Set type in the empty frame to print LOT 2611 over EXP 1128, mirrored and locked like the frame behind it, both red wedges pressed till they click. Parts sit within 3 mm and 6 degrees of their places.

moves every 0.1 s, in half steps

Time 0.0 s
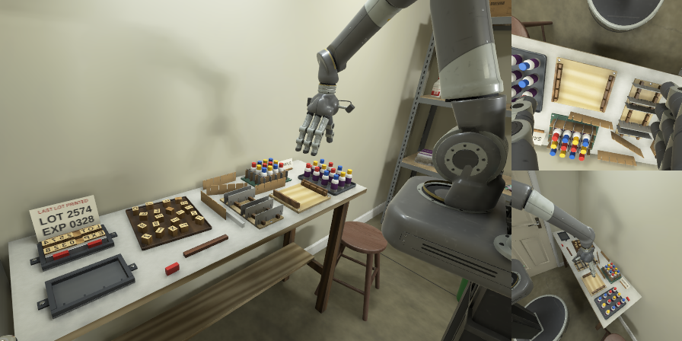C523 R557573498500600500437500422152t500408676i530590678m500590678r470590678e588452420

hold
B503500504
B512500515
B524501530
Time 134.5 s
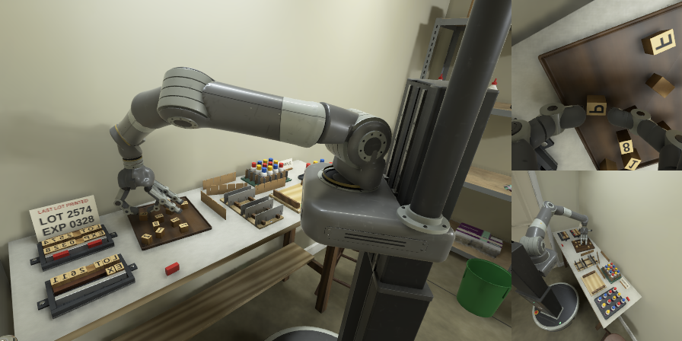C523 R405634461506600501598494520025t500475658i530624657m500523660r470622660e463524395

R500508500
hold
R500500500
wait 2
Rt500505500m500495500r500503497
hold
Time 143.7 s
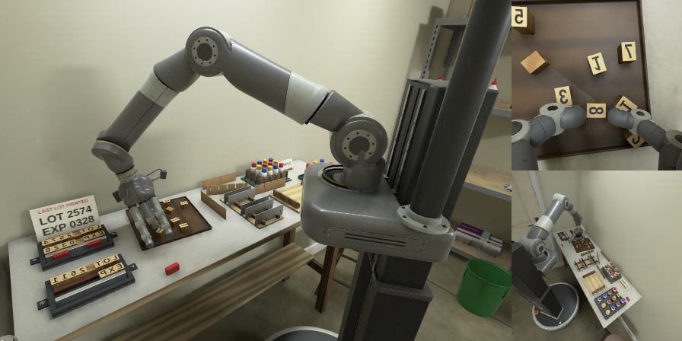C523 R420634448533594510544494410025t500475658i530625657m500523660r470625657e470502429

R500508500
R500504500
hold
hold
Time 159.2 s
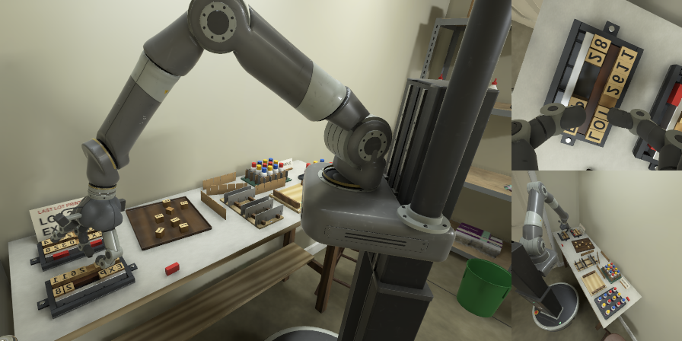C523 R400627394483597484415493551024t500475657i530624657m500522660r470625657e479486396

R555494606511434495500
R555498606512434497500
R555500606512434497500e509486560
R557500606511434499500e512486558
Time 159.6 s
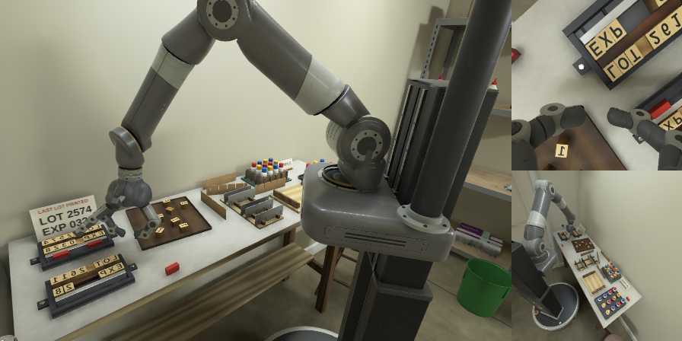C523 R413625417493599486400493502024t500475657i530624657m500522660r470625657e481482412

R556500604512436501500
R555504600512438501500
R552510595510440502500
R546516587508446503500
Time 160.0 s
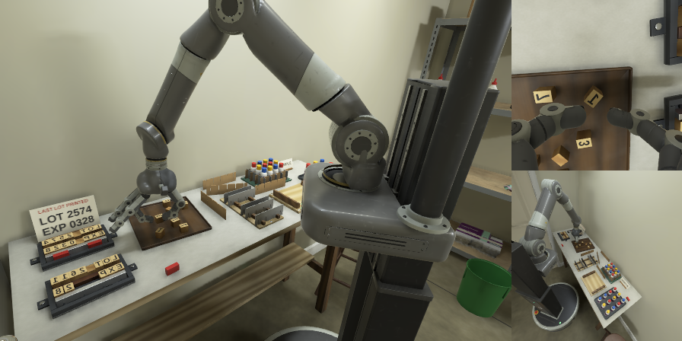C523 R427626442497600493414494449024t500475657i530624657m500522660r470625657e485479426

R541518576506454504500
R532516553506466504500
R518510533504478503500
R509504514
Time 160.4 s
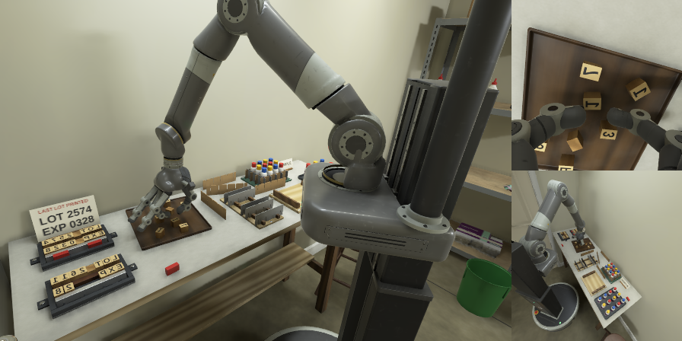C523 R434630454496600495432494427024t500475657i530624657m500522660r470625657e488479436

R503500505502498499500
hold
hold
R500508500
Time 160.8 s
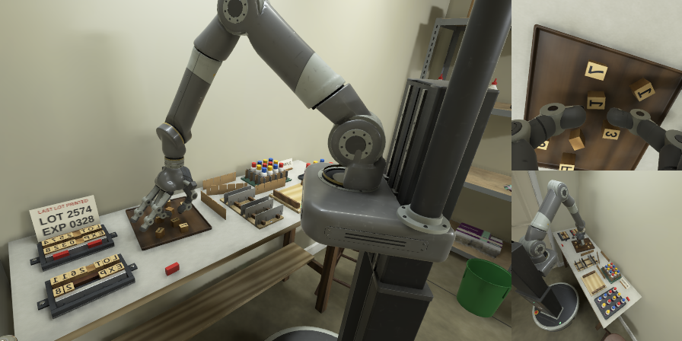C523 R434630455496600496432494426024t500475657i530624657m500522660r470625657e488479436

R500514500
R499518498
R499520498
R502518499
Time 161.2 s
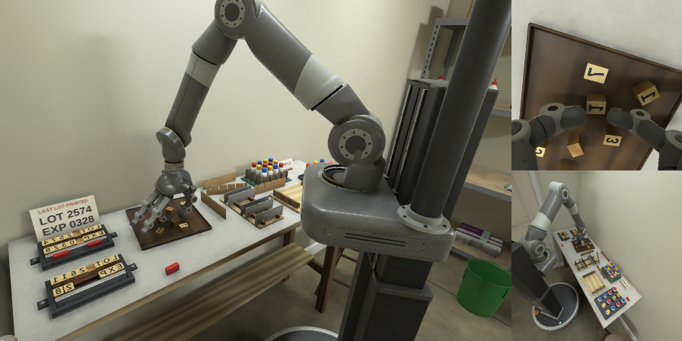C523 R434634455496600496432495427024t500475657i530624657m500522660r470625657e486481436

R501510502
hold
R500500500
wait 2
Rt500505500m500495500
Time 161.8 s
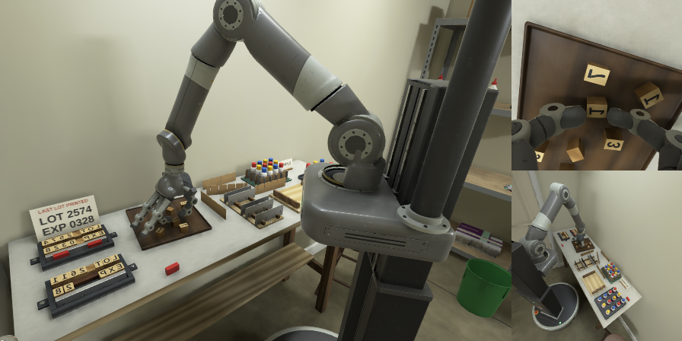C523 R434635455496600496432495427024t500475657i530624657m500522660r470625657e485482437

hold
hold
Rt500499500i500498501m500499499r500498502
Rt500499500i500496503r500495504
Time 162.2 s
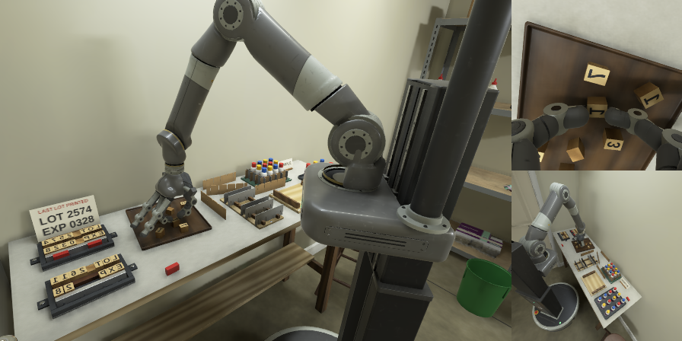C523 R434635455496600496432495427018t500479658i530624657m500520661r470625657e485482437

Rt500500499i500495504m500498499r500494505
Rr500495504
Ri500496503r500497503
R500496500t500501500r500497502
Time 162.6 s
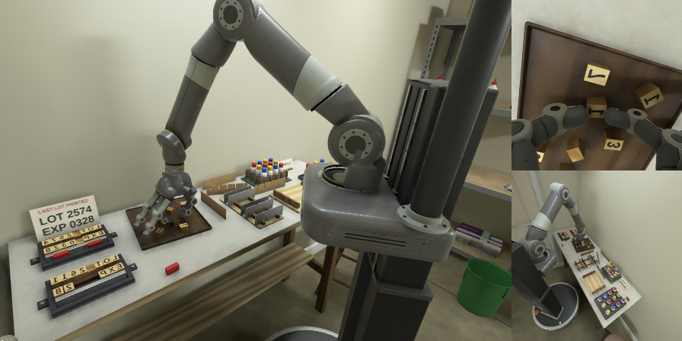C523 R434635455496600496432495427018t500478657i530619661m500519660r470619662e485482437

R500490500i500498502
R497478495500504500500r500499500
R494468487500510500500m500498499
R485464469500520500500
